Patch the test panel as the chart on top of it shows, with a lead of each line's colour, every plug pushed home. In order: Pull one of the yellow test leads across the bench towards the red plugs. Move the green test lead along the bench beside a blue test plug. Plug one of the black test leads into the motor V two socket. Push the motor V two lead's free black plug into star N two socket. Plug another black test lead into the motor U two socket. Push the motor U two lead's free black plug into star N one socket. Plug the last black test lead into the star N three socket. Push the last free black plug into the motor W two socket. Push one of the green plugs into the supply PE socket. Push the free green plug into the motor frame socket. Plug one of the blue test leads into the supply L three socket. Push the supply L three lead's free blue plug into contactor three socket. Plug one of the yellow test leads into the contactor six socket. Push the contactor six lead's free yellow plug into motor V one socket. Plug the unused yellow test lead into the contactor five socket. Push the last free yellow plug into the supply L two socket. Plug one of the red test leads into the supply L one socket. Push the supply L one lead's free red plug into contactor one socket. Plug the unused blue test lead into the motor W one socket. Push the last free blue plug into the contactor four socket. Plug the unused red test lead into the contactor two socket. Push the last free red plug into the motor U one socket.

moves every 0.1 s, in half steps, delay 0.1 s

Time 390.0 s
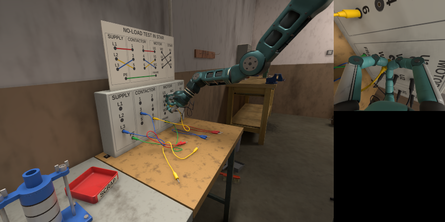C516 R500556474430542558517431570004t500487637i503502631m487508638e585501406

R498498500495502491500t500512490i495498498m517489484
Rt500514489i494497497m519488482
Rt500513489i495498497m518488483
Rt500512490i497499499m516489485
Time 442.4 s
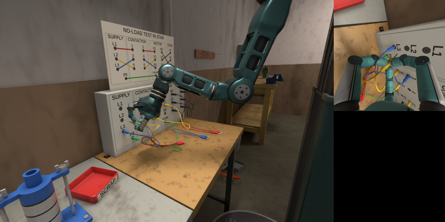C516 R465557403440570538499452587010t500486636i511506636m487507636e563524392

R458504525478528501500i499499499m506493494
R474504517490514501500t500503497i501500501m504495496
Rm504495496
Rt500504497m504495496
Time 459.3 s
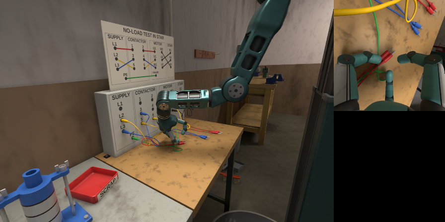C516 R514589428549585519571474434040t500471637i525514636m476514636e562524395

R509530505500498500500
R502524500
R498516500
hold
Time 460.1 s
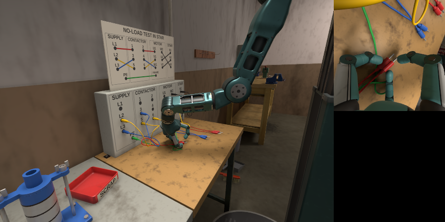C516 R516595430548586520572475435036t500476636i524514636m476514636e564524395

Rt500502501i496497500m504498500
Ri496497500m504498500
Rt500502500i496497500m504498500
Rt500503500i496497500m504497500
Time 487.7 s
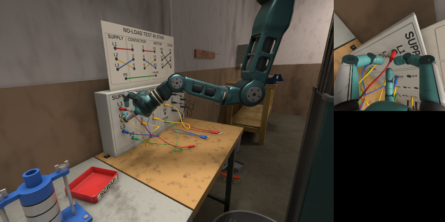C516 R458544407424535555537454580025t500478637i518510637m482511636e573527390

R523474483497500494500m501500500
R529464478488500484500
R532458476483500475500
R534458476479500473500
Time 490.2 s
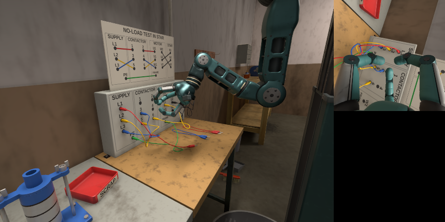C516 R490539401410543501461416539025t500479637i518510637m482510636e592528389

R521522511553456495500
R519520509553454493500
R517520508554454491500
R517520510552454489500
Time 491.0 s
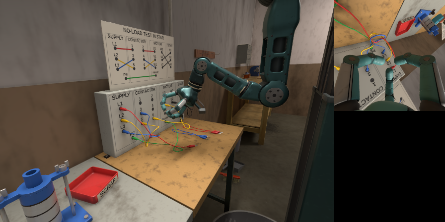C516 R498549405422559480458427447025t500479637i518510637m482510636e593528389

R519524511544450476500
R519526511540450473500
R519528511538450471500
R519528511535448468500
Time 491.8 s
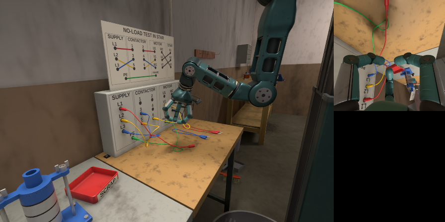C516 R507561410471594480499479402025t500479637i518510637m482510636e583528391

R517534510518450456500
R515534510516450454500
R515534508514450454500
R513534506514446457500
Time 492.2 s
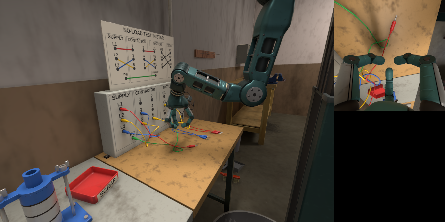C516 R512568412508599490529488405025t500479637i518510637m482510636e575527392

R513534506513444461500
R511536506511442463500
R511536506509444465500
R508536503506456471500
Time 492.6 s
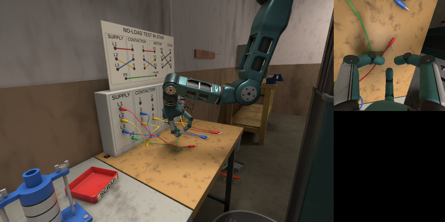C516 R516576414540591511563481425025t500479637i518510637m482510636e569526391

R506532501503472478500
R502520500502486488500
hold
hold
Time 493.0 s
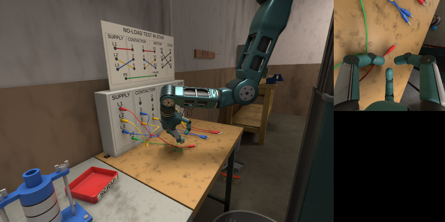C516 R517581415549584521573473437025t500479637i518510637m482510636e567525391

R502500500
hold
hold
hold
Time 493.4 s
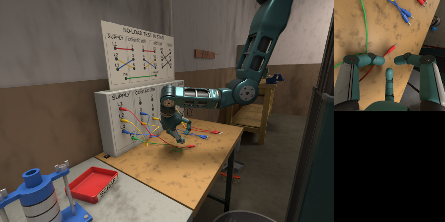C516 R517581415549585521573474437025t500479637i518510637m482510636e568525391

R513512506
R529524512
R536530515
R536530515
R536530515
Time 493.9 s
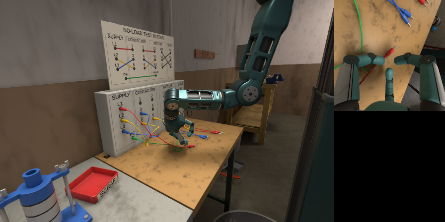C516 R521585417549585521573474437025t500479637i518510637m482510636e572526391

R535530513
R525530509
R513530506
R504524503
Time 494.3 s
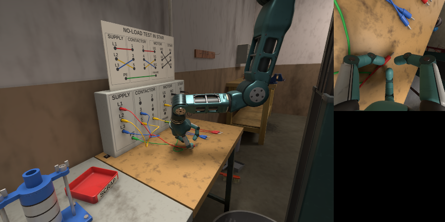C516 R528592419549585521573474437025t500479637i518510637m482510636e578527391

R500518500t500503500i497498500m502499500
R498514500t500505500i495497500m504498500
R500512500m504498500
Rt500504500i495497500m504498500
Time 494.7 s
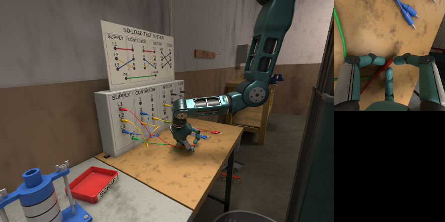C516 R528595419549585521573474437020t500482636i516509637m484509636e577527391

Rt500504500i495497499m504498500
Rt500504500i495497500
Rt500500499i499499500m501500500
Rt500501498i498499498m503499498
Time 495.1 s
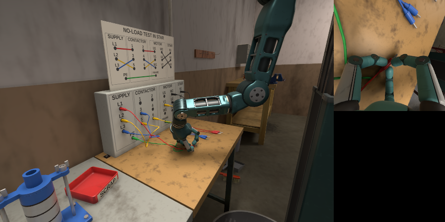C516 R528596419548585520573474437011t500486637i511506636m487508637e577527391

Rt500502498i497498498m504498497
Rt500502498
Rt500503498
Rm505497497
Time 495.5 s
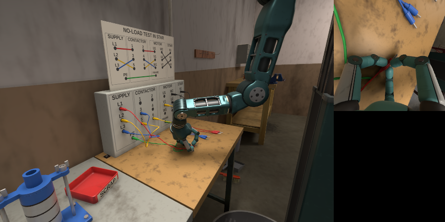C516 R528596419548585520573473437010t500486636i509505634m487508636e577527391

Rt500504497
R502498502i498499499m506496496
R502490502m506496496
R502480500i498499500m506496496
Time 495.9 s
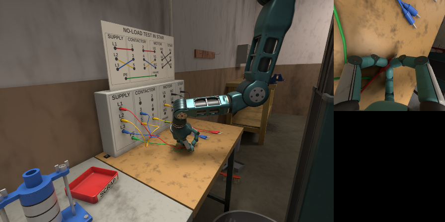C516 R528595419549585520573474437009t500486636i509505634m487507636e577527391

R500470500500502500500t500503498i501501502m504497497
R498458500498508500500m504497497
R492448503498518498500m504497497
R483444506494538497500m504496497
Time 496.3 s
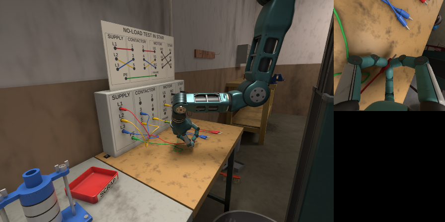C516 R528588419549585518570473434009t500486636i509505635m487507636e578527391

R477446509490558497500m504496497
R475450509486570496500m504496496
R475456509486572498500m504496497
R477460509489568509500m504496497
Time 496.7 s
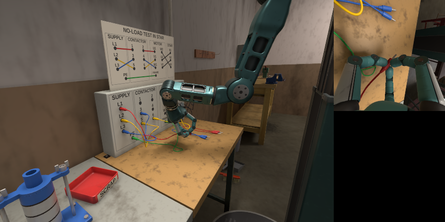C516 R524578420553584490538466414009t500486636i510506635m487507636e566525395

R477462507493562523500m504496497
R479464505497556538500m504496497
R481468503500552546500m504496496
R481470503498552546500m504496496
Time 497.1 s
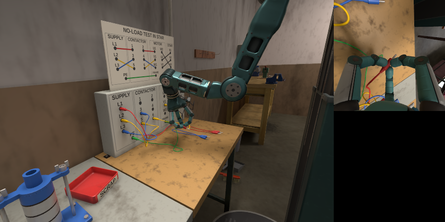C516 R518570421526591468505466406010t500486636i510506635m487507636e564524400

R479472505494554546500m504496496
R477474505488558541500m504496496
R477474505485560536500m504496496
R477476505480560532500m504495496
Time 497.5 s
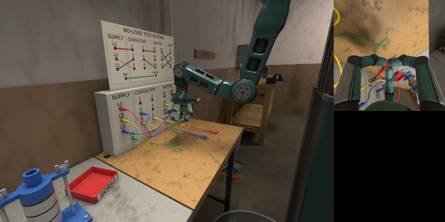C516 R513564422482591462480458411010t500486636i510506635m487507636e573526398

R479478505476562529500m504495496
R477480505474562527500m504495496
R477480503472562524500m504495496
R477482503469562520500m504495496
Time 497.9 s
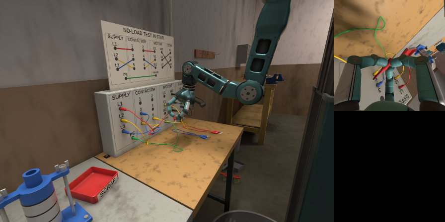C516 R507559423448577463456439434010t500486636i510506635m487507636e579527397

R477482503467562518500m504495496
R475482503466562515500m504495496
R475480503466564513500m504495496
R473480504466564510500m504495496
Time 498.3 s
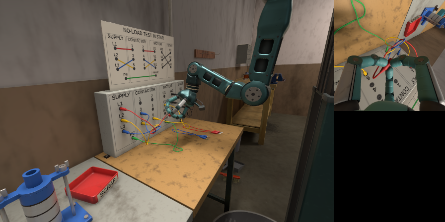C516 R501555423423560478443420480010t500486636i510506635m487507636e584528394

R471480504469566506500m504495496
R467478504473568502500m504496496
R465478503478568499500m504496496
R461476503484570498500m504495496
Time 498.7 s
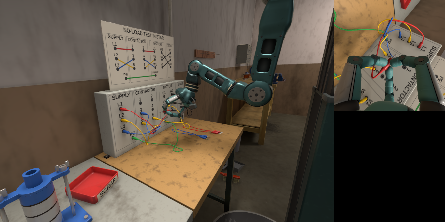C516 R494550425418556505446419522010t500486636i510506635m487507636e584528393

R461478505490572497500i501500501m504496496
R461480505497572495500m504496496
R461482507501572496500m504496496
R459484506505572497500m504496496
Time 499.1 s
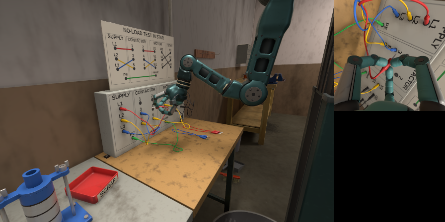C516 R487546426429559538459421547010t500486636i510506636m487507635e579527394

R458486508506574497500i500499500m504496496
R458488510508572497500m504496496
R458492512509570495500m504495496
R462496515505554493500m504496496
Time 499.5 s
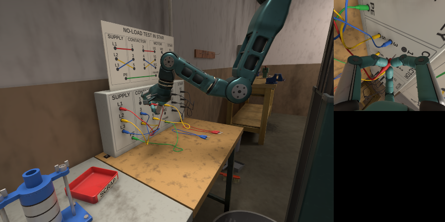C516 R479544430463557573488419557010t500486636i510506636m487507635e558522393

R468500514503536492500m504496496
R483502510501518494500m504496496
R493500505500506498500m504496496
Rm504496496
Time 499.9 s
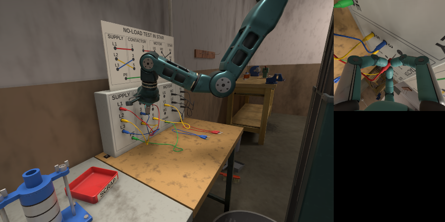C516 R474544432479557579494418557010t500486636i510506636m487507635e548518393

Rm504496496
Rm504496496
Rm504496496
Rm504496496
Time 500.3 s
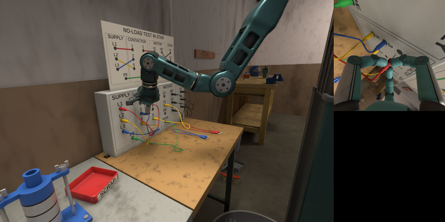C516 R474543432478557579494418557010t500486636i510506636m487507635e548518393

Rm504496496
Ri500499500m504496496
Ri500499500m504496496
R497500504503494506500i500499500m504496497
R493498507508488513500i500499500m504496497
R493500507507490511500i500499500m504496496
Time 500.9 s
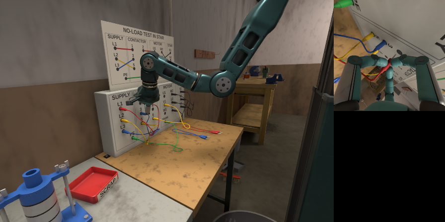C516 R474543432476556579495418557010t500486636i510506636m487507635e549518393

Ri500499500m504496496
R495500503i500499500m504496496
R494500503i500499500m504496497
R493500505i500499500m504496497
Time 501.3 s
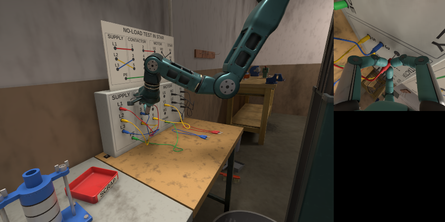C516 R473543433470553580496416554010t500486636i510506636m487507635e551519393

R495500503i500499500m504496497
Ri500499500m504496496
Ri500499500m504496496
Ri500499500m504496496
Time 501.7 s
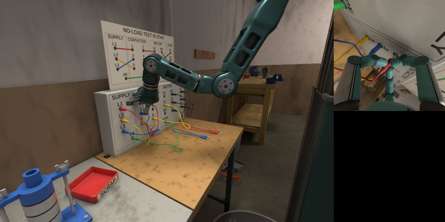C516 R472543434470553580496416554010t500486636i510506636m487507635e551519393

Ri500499500m504496497
Ri500499500m504496497
Ri500499500m504496497
Rt500504498i499498500m505495496
R500500502502500500500t500507496i494496496m508492493
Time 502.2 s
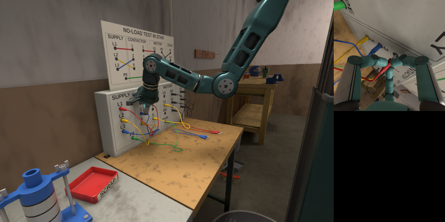C516 R472543434470553580496416554010t500486636i510506636m487507635e551519393

R498500502t500509493i490493492m512490489
R498500500505494507500i491494493m512490489
R500500500510486516500t500509493i494495496m512490489
R502500500515478520500i498498501m512489488
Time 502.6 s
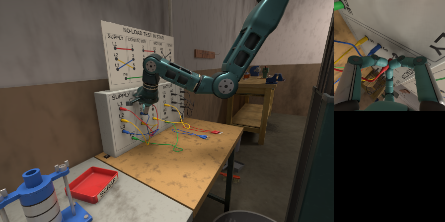C516 R471543434468551580497415553006t500487636i506503631m487507636e552520393

R502498498515476522500t500510493i500499503m512489488
R500498498515476520500t500510492i500499503m512489487
R500498498514480518500m513489487
R500500500507492509500i499498500m513488486
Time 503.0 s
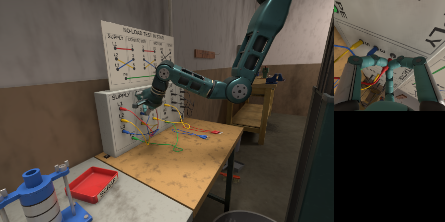C516 R471543434448535578503410542007t500487636i506504634m487507636e566525392

R500500502498504498500i497497499m512488487
R498500502495508493500i497497498m512488487
Rt499511491i496497497m513488486
Rm513488486
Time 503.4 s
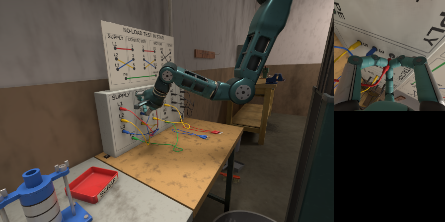C516 R471543434448535578503410542007t500487636i507504635m488507635e565525392

Ri497497499m512488487
Ri497498499m512488487
R500500500i498498499m513488486
Ri496497498m514487485
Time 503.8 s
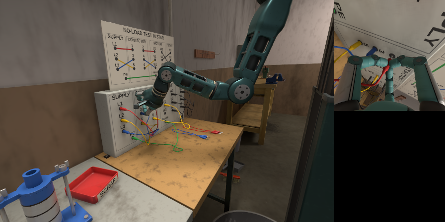C516 R471543434448535578503410543007t500487636i507504634m488507635e565525392

Rt499513489i494496496m516486483
R500502500i494496496m516486482
R498502500i494496496m516486482
Ri494496497m516486482
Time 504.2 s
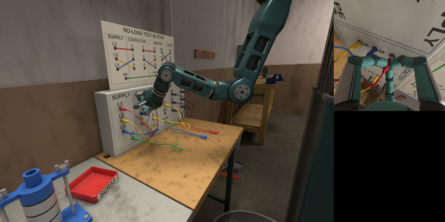C516 R471543434448535578503410543007t500487636i507504634m488507635e564525392

R498500502t499514488i495496497m516486482
R497500504t499514488i495496497m516486482
R495500505t499515487i494495496m517485480
R495500505t499516486i491494494m519484478
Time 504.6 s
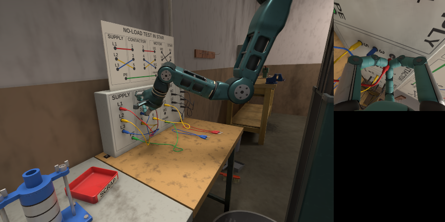C516 R471543434448535578503410543007t500487636i507504634m488507635e564524392

R495500505t499518484i489493492m521483475
R493500507t499519483i488492491m522483473
R491500507t499519483i488492492m522483474
Rt499519483i488492492m522482473
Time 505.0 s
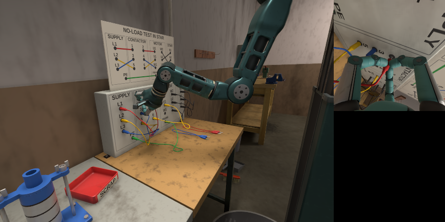C516 R470543434448535578503410543007t500487636i507504634m488507635e564524392

R495500503t499518483i489493492m522482473
Rt499518483i489493492m522482473
Rt499518483i489493492m522482473
Rt499518483m522482473
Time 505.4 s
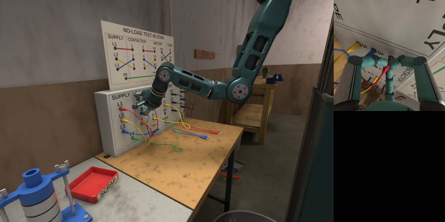C516 R469543435448535578503410543007t500487636i507504634m487507635e563524392

Rt499518483i489493493m522482473
Rt499518483i489493493m522482473
Rt499515487i491494495m520486479
Rt500506495i496498498m508493493
Rt500499500i500500501m500500501
R498502502i501501500m499501500
Rt500498500i502501500m498501500
Rt500497500i503502500m498501500
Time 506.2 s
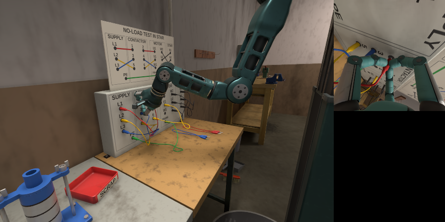C516 R469543435448535578503410543008t500486636i507504635m487508636e563524392

Rt500496500i504502500m497502500
hold
Ri505503501m499501500
Rm501500500
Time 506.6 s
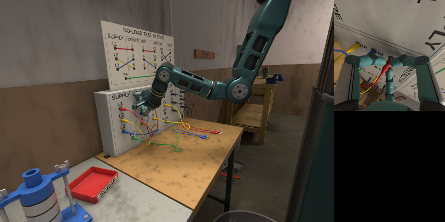C516 R469543435448535578503410543016t500482636i511506634m484509636e563524392

Ri504502502
R502500500502498500500t500500501m501500501
R506500499502496502500
R517504494505490507500
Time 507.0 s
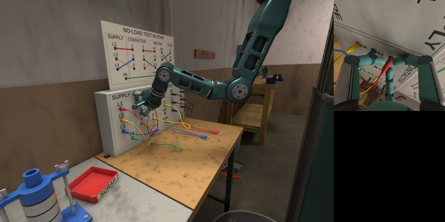C516 R469543435448535578503409542019t500481636i515509636m484509636e564524392

R526506489509486511500t500502500i498499500m502499500
R526506489509486511500t500505500i496497500m504497500
R519502491507488509500t500505500
R511502495t500505500i496497500m504497500
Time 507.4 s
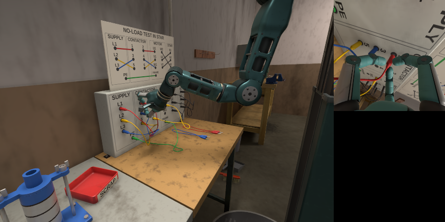C516 R474544433439527574505408538014t500485637i513507637m487508637e575527392

Rt500504500i496497500m505497500
R500502500502500500500t500504500i496497500
Rt500505500i495497500m505497500
R497500504t500505500i496497500m505497500
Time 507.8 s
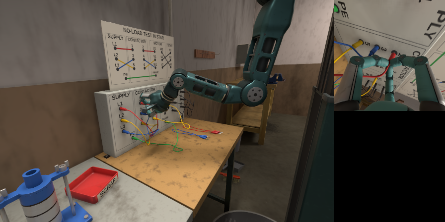C516 R474544432437525574506407537003t500490637i508505637m492505637e576527391

R493498507t500505500i495497500
R486498510t500500499i495497499m506497499
R480500513i494497499m501499499
R475500517t500504497i496498497m505497496
